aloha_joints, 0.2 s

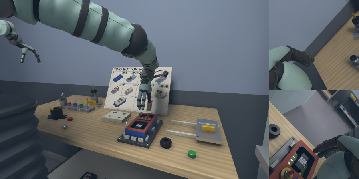R joints 56 48 -58 54 146 -147 -105, 442 -378 124, 0 0 -100, -100 2 0, 79, tips 13 -7 104, 18 85 105, 3 85 105. L joints 30 92 -22 122 93 -77 66, 429 361 328, 0 0 -100, -100 0 0, 81, tips 13 10 103, 18 -89 104, 3 -90 105. Torso joints 401. Base. Camera -129 -592 321, 89 41 -21, 41 -91 -3
[0.523, 1.604, -0.385, 2.123, 1.622, -1.342, 1.157, 1.00, 0.013, 0.010, 0.103, 0.018, -0.089, 0.104, 0.003, -0.090, 0.105, 0.970, 0.838, -1.019, 0.937, 2.540, -2.572, -1.828, 0.98, 0.013, -0.007, 0.104, 0.018, 0.085, 0.105, 0.003, 0.085, 0.105, 0.401, 0.000, 0.000, 0.000]

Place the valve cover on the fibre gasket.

[0.524, 1.603, -0.386, 2.123, 1.622, -1.342, 1.158, 1.00, 0.013, 0.010, 0.103, 0.018, -0.089, 0.104, 0.003, -0.090, 0.105, 0.982, 0.832, -1.021, 0.843, 2.575, -2.560, -1.808, 0.70, 0.013, 0.005, 0.105, 0.018, 0.071, 0.106, 0.003, 0.073, 0.105, 0.401, 0.000, 0.000, 0.000]
